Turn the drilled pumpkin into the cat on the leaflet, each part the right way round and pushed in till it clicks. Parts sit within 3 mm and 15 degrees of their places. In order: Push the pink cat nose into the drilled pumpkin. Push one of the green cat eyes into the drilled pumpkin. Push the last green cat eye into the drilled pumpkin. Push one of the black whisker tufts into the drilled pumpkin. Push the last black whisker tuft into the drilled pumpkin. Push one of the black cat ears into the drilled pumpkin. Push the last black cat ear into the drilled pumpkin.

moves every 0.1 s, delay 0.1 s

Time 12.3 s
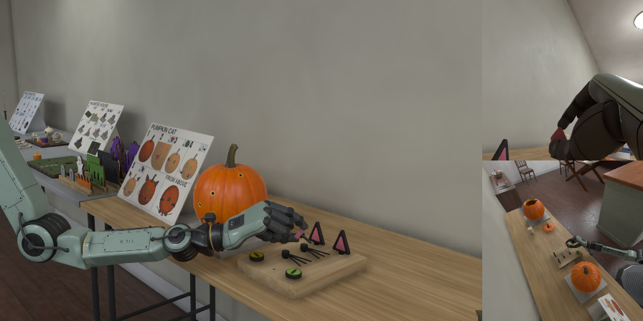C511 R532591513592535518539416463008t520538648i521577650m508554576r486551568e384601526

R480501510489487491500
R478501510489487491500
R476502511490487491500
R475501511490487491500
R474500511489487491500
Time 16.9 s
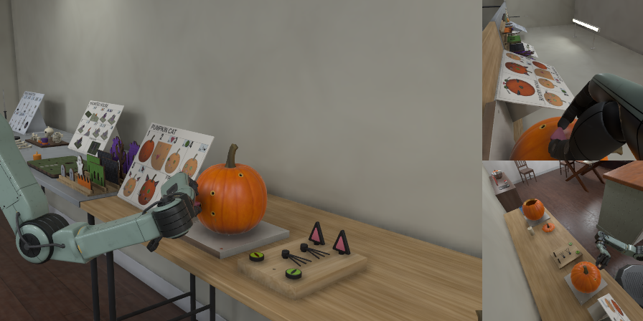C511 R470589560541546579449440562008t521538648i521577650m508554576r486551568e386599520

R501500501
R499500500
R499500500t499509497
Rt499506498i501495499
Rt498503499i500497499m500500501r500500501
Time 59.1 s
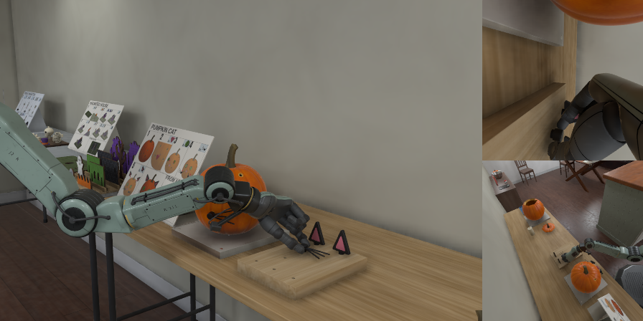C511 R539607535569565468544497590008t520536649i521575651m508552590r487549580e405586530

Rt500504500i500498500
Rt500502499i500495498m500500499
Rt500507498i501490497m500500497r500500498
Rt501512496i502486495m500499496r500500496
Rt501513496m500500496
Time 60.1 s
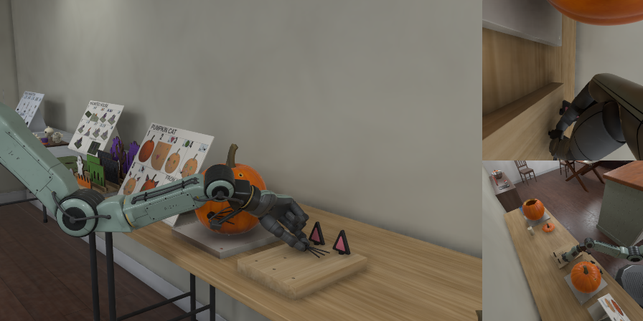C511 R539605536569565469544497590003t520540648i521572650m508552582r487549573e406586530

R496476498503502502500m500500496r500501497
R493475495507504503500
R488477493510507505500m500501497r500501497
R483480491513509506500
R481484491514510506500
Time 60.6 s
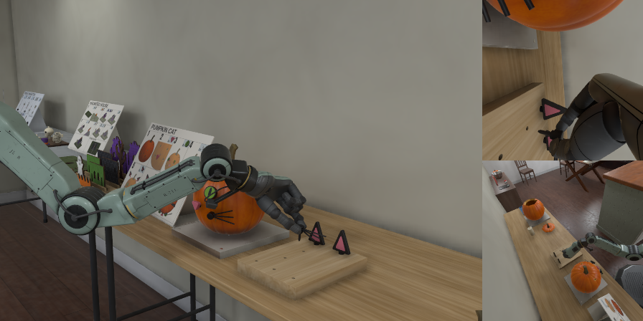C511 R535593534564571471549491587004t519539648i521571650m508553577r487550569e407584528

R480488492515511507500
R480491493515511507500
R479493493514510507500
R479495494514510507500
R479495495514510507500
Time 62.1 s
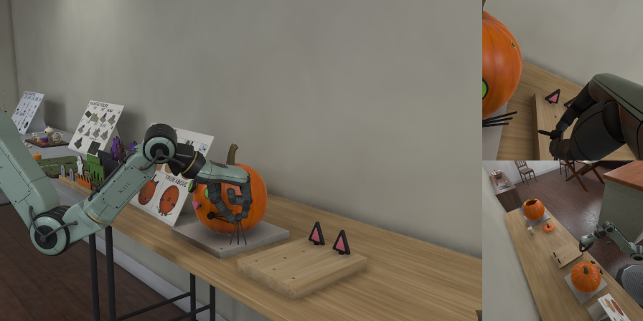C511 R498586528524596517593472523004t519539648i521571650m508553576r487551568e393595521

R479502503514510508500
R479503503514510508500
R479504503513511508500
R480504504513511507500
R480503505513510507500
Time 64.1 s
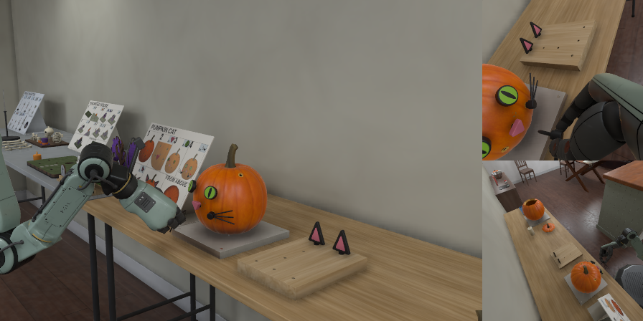C511 R458593545521551583572549451004t519539648i521571650m508553576r487551568e360609528

R491505513513509509500
R493505515512509509500
R495505516512509510500
R496504517513509510500
R498504518513509510500
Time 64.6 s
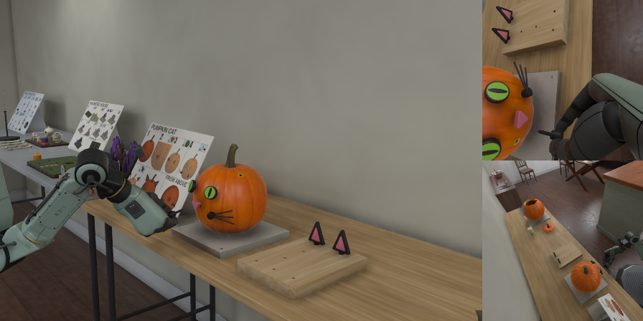C511 R454595553530535589552572454004t519539648i521571650m508553576r487551568e353611531

R500504519513509510500
R502504521512509510500
R504503522511508510500
R504502520510506508500
R504501516507505505500
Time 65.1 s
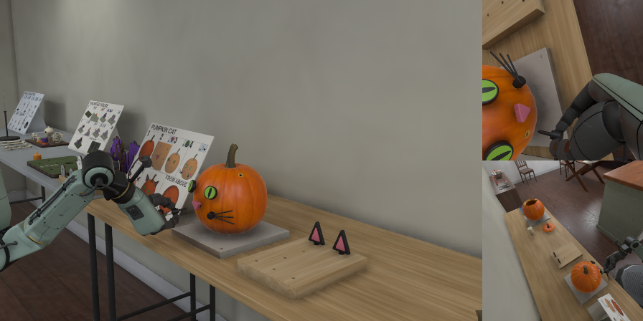C511 R455596564540521589529589466004t519539648i521571650m508553576r487551568e351611532

R503500508504503503500
R501500502
hold
hold
hold
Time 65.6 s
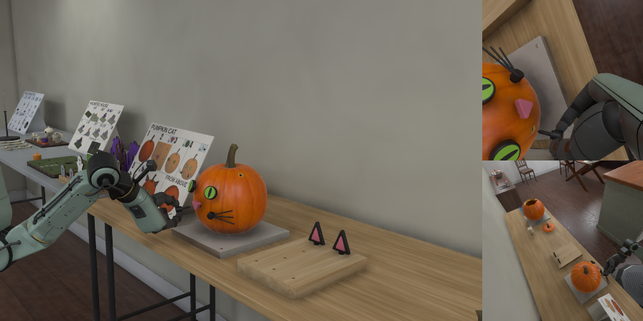C511 R456596569543517589523593472004t519539648i521571650m508553576r487551568e352611533

R502500500501500499500
R505501500502500499500
R505500501502500500500
R505499501
R506499502
R506499502
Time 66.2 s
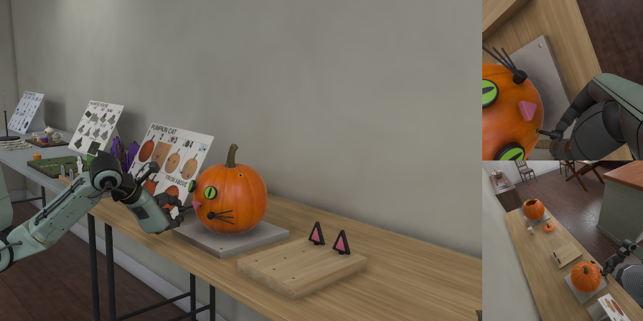C511 R458596569543514589523594474004t519539648i521571650m508553576r487551568e353611533

R505499501
R505499501
R505499502
R505499502
R505499501
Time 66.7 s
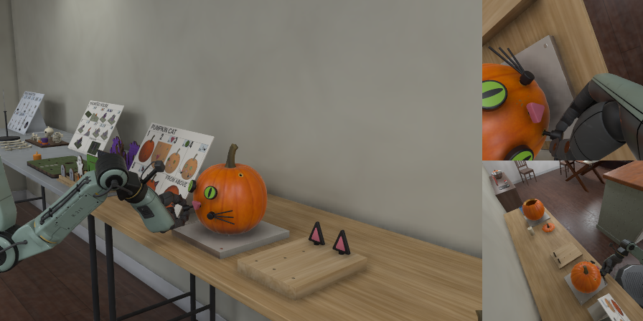C511 R461596570543514589523594474004t519539648i521571650m508553576r487551568e356610533

R505499501
R506499501
R506499501
R505499501
R501500501
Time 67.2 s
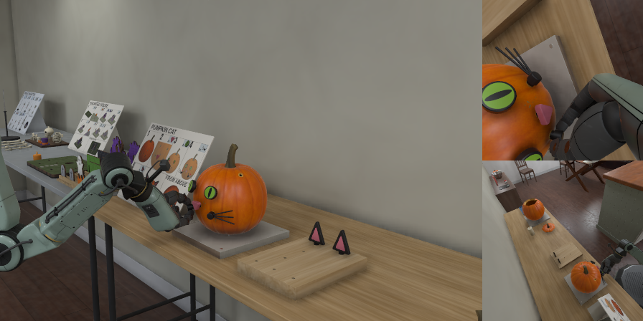C511 R464595571543514589523594474004t519539648i521571650m508553576r487551568e359610533

R499500500
R499500500
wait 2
Rt501506498i501493498
Rt499500500i500499500
Rt500499500i500501500
hold
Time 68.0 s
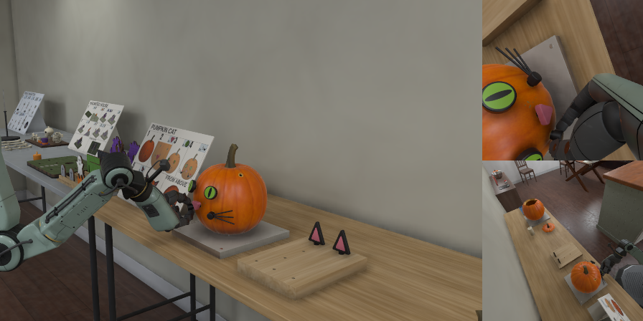C511 R464595571543514589523594474006t519538649i521573651m508553576r487551568e358610533

Rt500499500i500501500
hold
Rt500495500i499505500m500500501r500500501
Rt500493500i498509499m500498504r500498506
Rt500495500i499507499m500499508r500499506
Rt501499500i500502500m500500506r500499507
Rm500500503r500499506
Ri500499500m500500503r500499505
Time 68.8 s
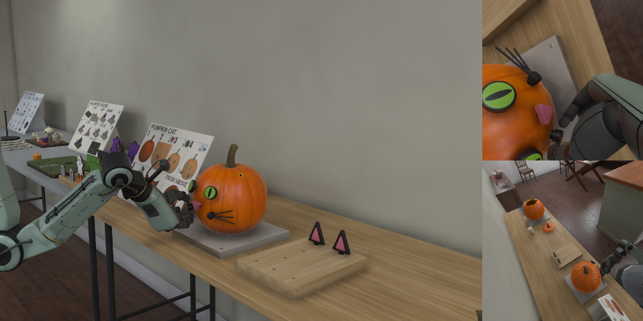C511 R464595571543514589523594474016t519531649i520582650m509552583r487549574e358610533

R498500499
R495500496m499500503
R491500493m499500503
R487500490
R487500486499499499500m500501502
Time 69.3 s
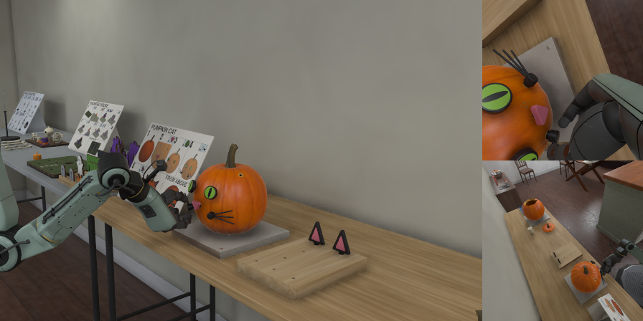C511 R462595569543514589523594474015t520532649i520581650m508552587r487548579e356610533

R490499482496497497500m500501502
R497499480492495495500
R505499479489492493500
R511499480487490492500
R515498481487490492500
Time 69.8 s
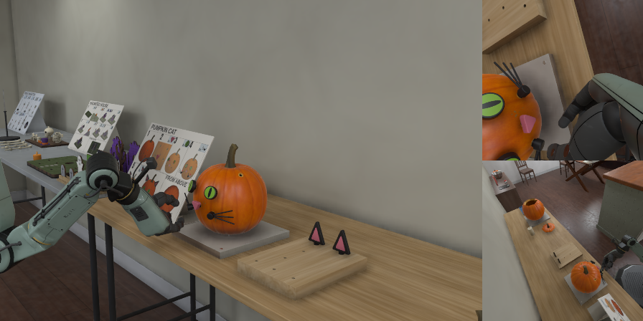C511 R458595559538521590532588466016t520532649i520581650m508552589r487548579e356610531

R516498482487490493500
R517498483487489493500
R519498485487489492500
R519498486488489493500
R519497486488488493500
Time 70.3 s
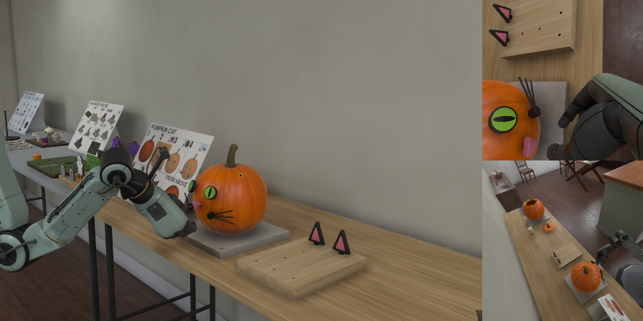C511 R467595549523538589553572455016t520532649i520581650m508552589r487548579e368607527

R520496487488488493500
R521496488488488493500
R521496489488488493500
R521495490489488493500
R521495491489488493500
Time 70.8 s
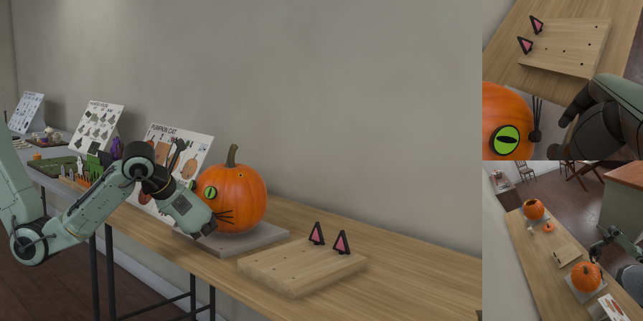C511 R478594542508556583573554457016t520532649i520581650m508552589r487548579e382601523

R521495491489487493500
R522495493489487493500
R522494494489487494500
R522494495490487494500
R523494496490487493500
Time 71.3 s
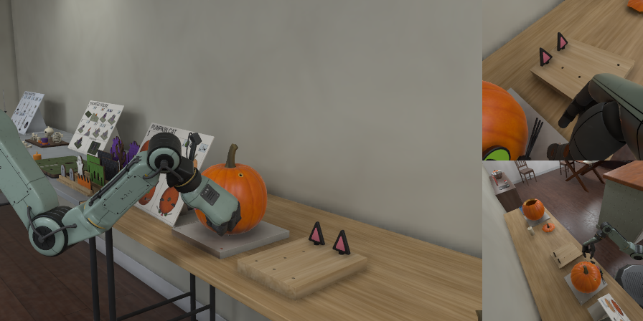C511 R489592538496571570588535469016t520532649i520581650m508552589r487548579e395593520

R523495497490487493500
R523495499490487493500
R523495500490486493500
R523494501490486492500
R523494502490487492500
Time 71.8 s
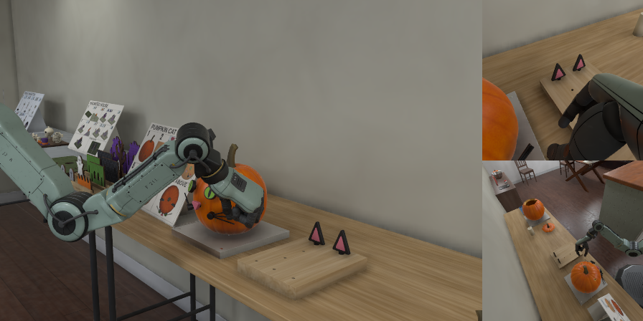C511 R502590536489584554597520489016t520532649i520581650m508552589r487548579e406584519

R523495504489487493500
R523496505489487493500
R523496506490487492500
R523496507490487492500
R523497508489487492500
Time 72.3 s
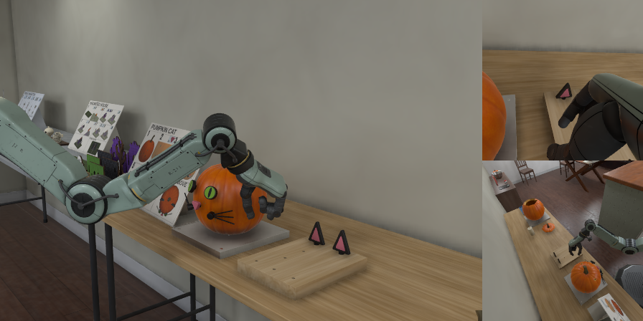C511 R515588537490594534599506513016t520532649i520581650m508552589r487548579e416574521

R523497509489488492500
R522498509489488492500
R521498510489488492500
R521499510488488492500
R520499511488489492500
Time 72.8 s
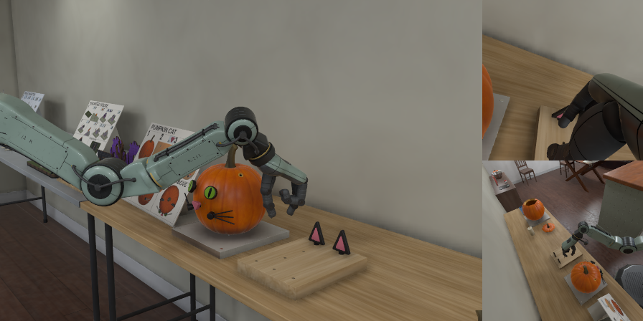C511 R527587541498599512593498536016t520532649i520581650m508552589r487548579e424565526

R519500511487489493500
R519500511487489493500
R518499511487489492500
R516499510487490492500
R514499508489492494500
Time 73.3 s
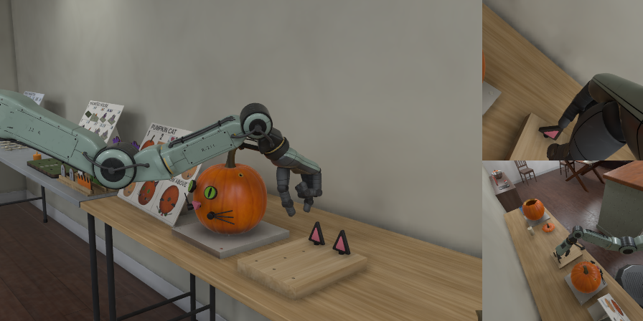C511 R539586546511599489582497557016t520532649i520581650m508552589r487548579e429557533

R510500506491493495500
R506500504494496496500
hold
R501499500
R500499500500500500500
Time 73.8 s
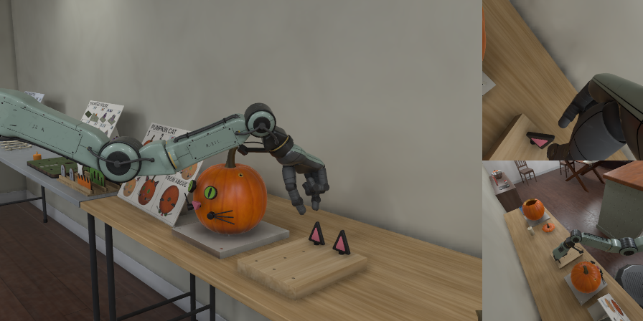C511 R544586549521595477576499565016t520532649i520581650m508552589r487548579e430554536

hold
R503507500t499503500i500496500
R509518500500500501500t500502500i500497500
R511526499t500507499i501493499m500500498r500500498
R509526498t500502500i500498500m500500501r500500501
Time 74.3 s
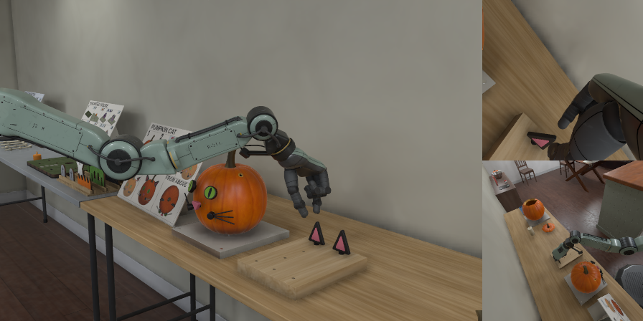C511 R546590549520595476576500565012t519534649i520578650m508552589r487548579e431552536

R506523497t500503499i500497499m501500500r500500501
R504519497t500499500i500501500m500500501
R503513497
R501506498t500498501
hold
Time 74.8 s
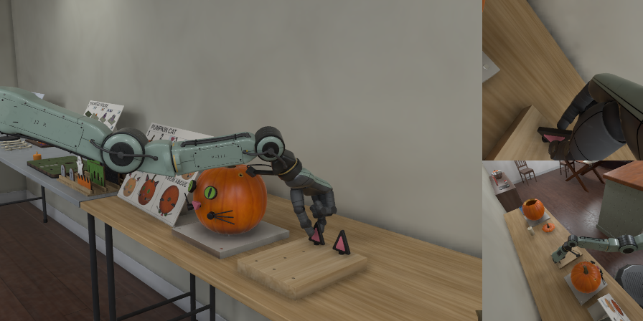C511 R549601547520595476576501565008t520537648i521576650m508552590r487548580e432549536

hold
hold
Rt500504500i500498501
Rt500506500i500497501
Ri500495500
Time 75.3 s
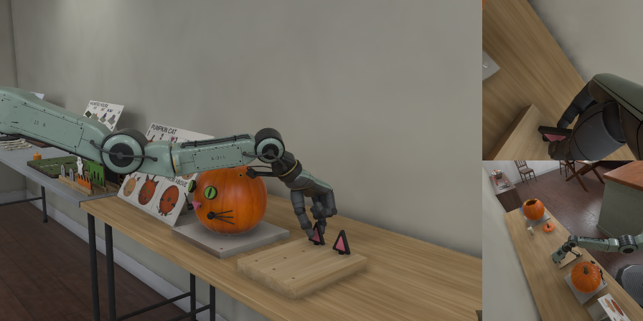C511 R549602547520595476576500565007t520537649i521575650m508552590r487548580e432549536

Rt500505500i501493500
Rt500505500i501494500
Rt500505500i501494500
hold
Rt500504498i501494498m500500499r500500499
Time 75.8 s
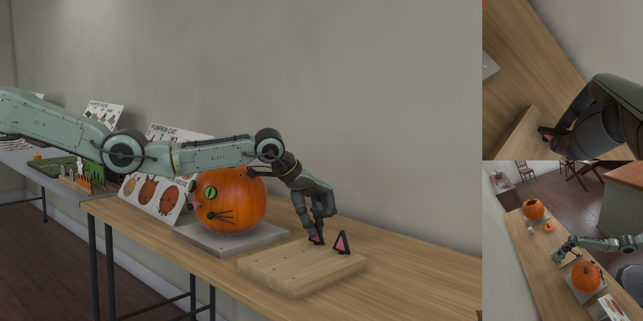C511 R549601547520595476576500565000t520544649i522568651m508552590r487548580e432549536

Rt501509497i502489496m500500496r500500497
Rt501513495i502486494r500500496
R500497500i502488495m500500496r500500496
R500493500t502514496i502487496m500500496r500500497
R500487500t502513496i502487496m500500496r500500497
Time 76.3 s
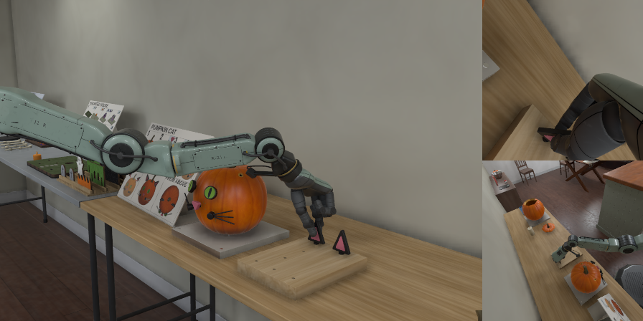C511 R549601547520595477576500565000t519545648i522567650m508553585r487548575e432549536

R500481500m500500496r500500497
R498476503500499501500i502486495m500500496r500501497
R495474509501498501500m500500496r500501497
R490471518501497501500
R484468528500495502500m500501497r500501497
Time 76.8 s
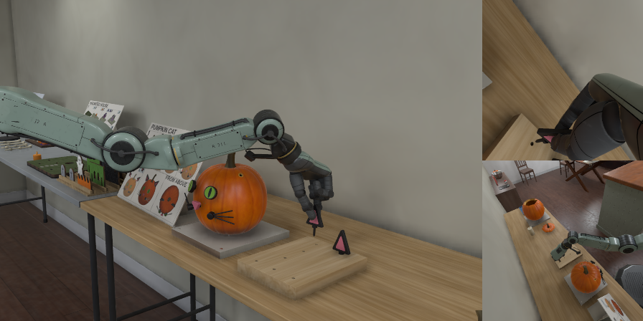C511 R548589550520595478574500567000t519545648i522567651m508553578r487549570e432548536

R480465535500495501500
R478467537499496500500
R476470538497497498500r500502499
R474471539497498496500
R471474539497499494500
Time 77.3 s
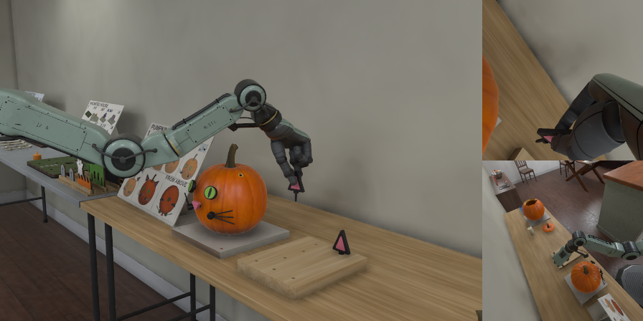C511 R536571569524594477569500572000t519545648i522567651m508554576r487551567e429554545

R469475539496501492500
R467477538496503490500
R464478536496504488500
R460480533496505487500
R457482530497506485500
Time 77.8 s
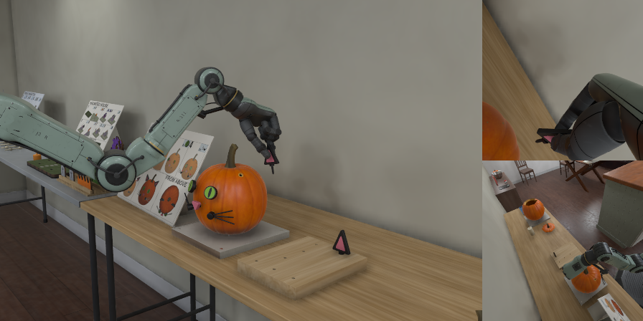C511 R518557588541586470571490570000t519545648i522567651m508554576r487552567e419567559

R454484525497507484500
R450486520496507484500
R447491514495507485500
R446497508494506487500
R447504504491505490500
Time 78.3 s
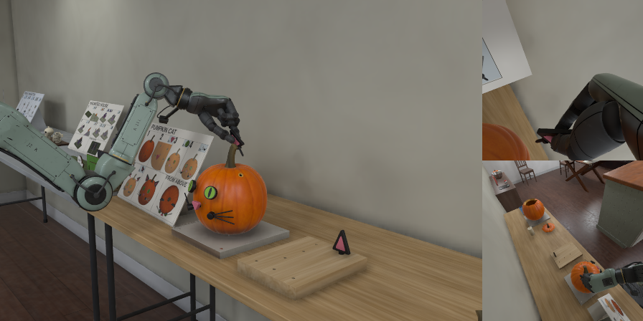C511 R492549598561569460573472562000t519545648i522567651m508554576r487552567e398584571

R450512500488504493500
R457517499488503497500
R469517498489502501500
R482513498492502502500
R493507499
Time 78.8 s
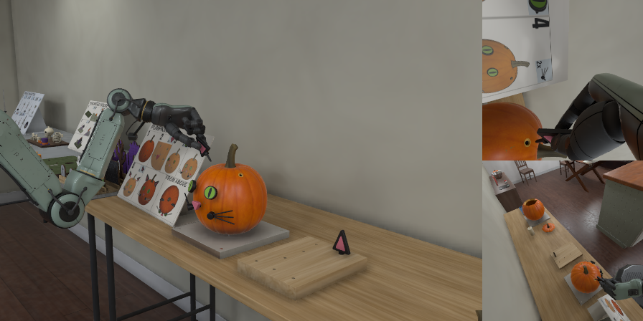C511 R470555597564555446574477564000t519545648i522567651m508554576r487552567e377596571

hold
hold
hold
R500501501
R501502501502501498500
R502502500504502496500
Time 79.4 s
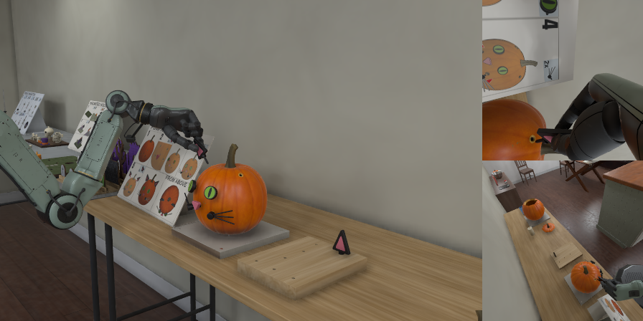C511 R469557597563555445574479563000t519545648i522567651m508554576r487552567e375597571

R502502499505502496500
R502503499504501497500
R503504499
R503505498
R503505498
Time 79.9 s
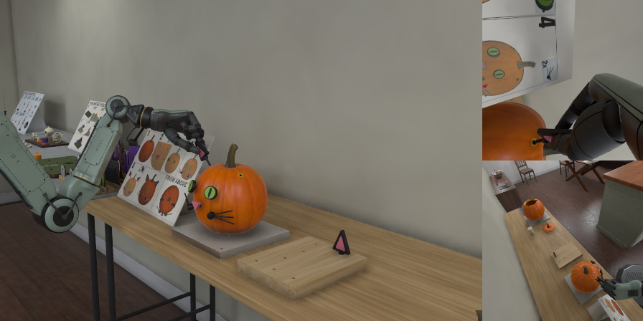C511 R470558597564555447575471560000t519545648i522567651m508554576r487552567e373599569

R503504497
R503504497t503512496
R503504498
R503504498
R503504498
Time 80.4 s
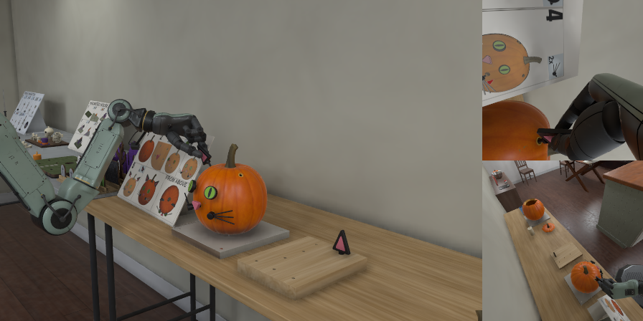C511 R472561596564555447575471560000t520545648i522567651m508554576r487552567e373600567

R502504498
R502504498
R503504498
R503505497
R502503498
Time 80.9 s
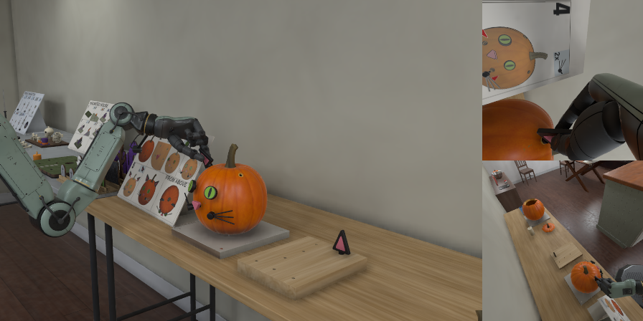C511 R473563595564555447575471560000t520545648i522567651m508554576r487552567e372601566

R500500500
R500499501
hold
hold
Rt503510497i502490496
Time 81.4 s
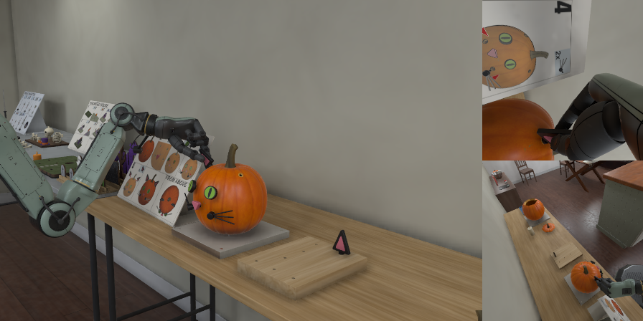C511 R473563594564555447575471560000t520545648i522566650m508554576r487552567e372601565

Rt501503499i501497499
Rt500499500i500501500
hold
Ri499501500
Rt500499500
Rt500497500i499503500
Rt500493500i499507500m500499503r500498503
Rt500493500i499508500m500500505r500497507
Rt500496500m500497507r500497508
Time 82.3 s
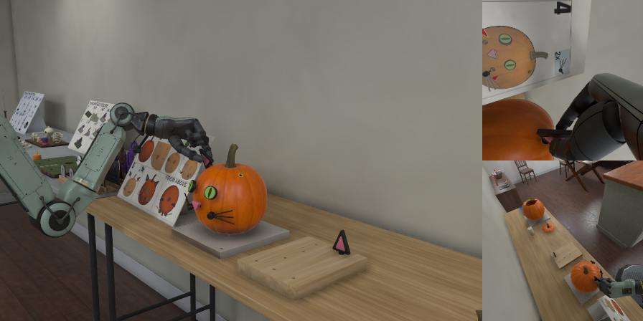C511 R473563595564555447575471560006t519538649i521573651m508553578r487551569e372601565

Rm500499508r500499507
Rm500501505r500500505
R499500500m500502504
R497498502m500500503r500500502
R495495504m500500502
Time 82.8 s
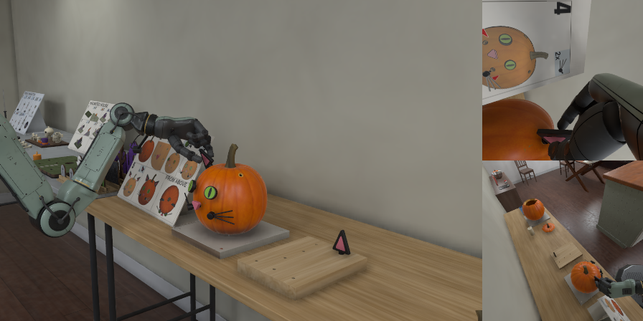C511 R473563595564555447575471560011t519535649i521577651m508553587r487549579e372601565

R491492507m500500502
R489489509
R494481504500503499500
R501474496501506499500
R514471484501509501500
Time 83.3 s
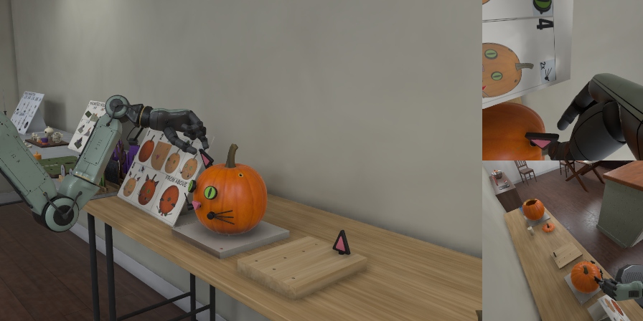C511 R469556597563554445576470558010t519535649i521577651m508553590r487549579e373599570

R527470474501511502500
R535474468501511505500
R539480466501509507500
R541487466501506509500
R542494466501504510500
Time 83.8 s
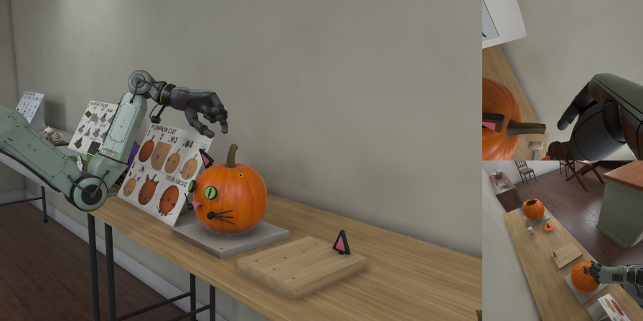C511 R486543582547560436588476542010t519535649i521577651m508553590r487549579e392585576

R543501466501501512500
R543507466501499513500
R542512466502496513500
R540518467503494513500
R538523468504493513500
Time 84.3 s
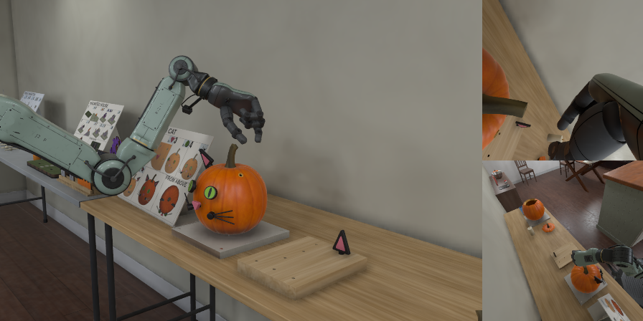C511 R509546563531571436591498542010t519535649i521577651m508553590r487549579e413571566

R537527470505492512500
R535531472505491510500
R533535474506491508500
R532538477506492506500
R532539479506492503500
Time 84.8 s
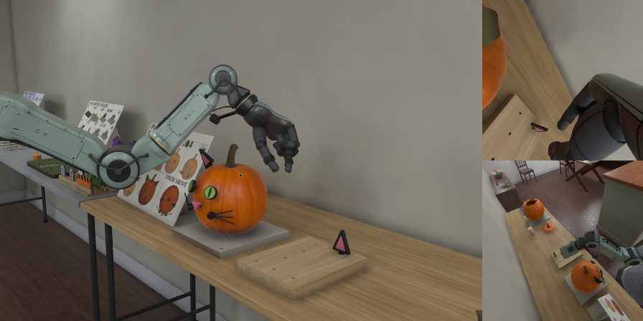C511 R528562548523581446583513555010t519535649i521577651m508553590r487549579e424562550

R532540482505493499500
R532540484504494496500
R532540486502495493500
R532537487500496490500
R526530491498496490500
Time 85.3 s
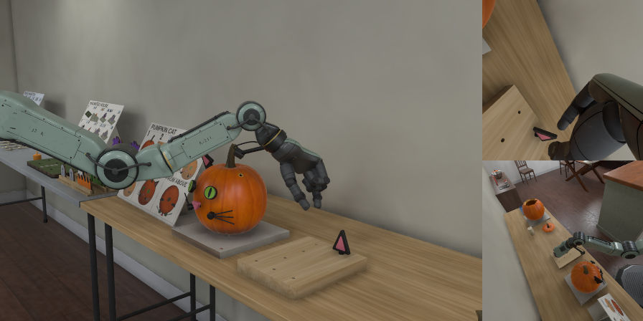C511 R546583539531583453577507563010t519535649i521577651m508553590r487549579e427559540

R519521494497497491500
R510512498498498493500
hold
hold
hold
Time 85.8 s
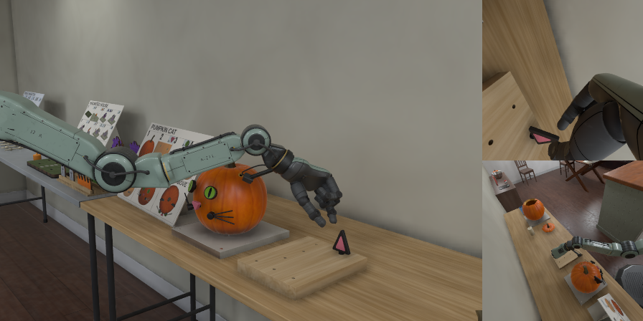C511 R554590537541577452576501565010t519535649i521577651m508553590r487549579e426561538

hold
hold
hold
R501501500
hold
R500500500
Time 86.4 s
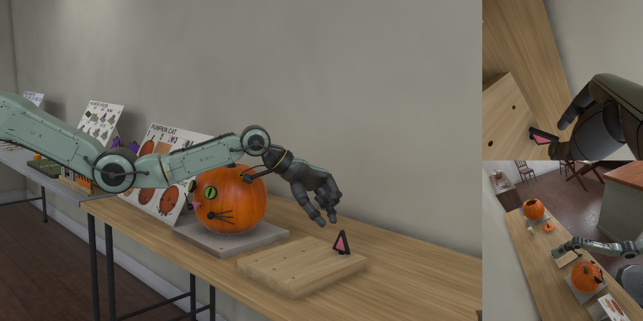C511 R554591537541577452575500566010t519535649i521577651m508553590r487549579e426561538

hold
hold
R508509498501501500500
R515519496
R516522493
R513520492
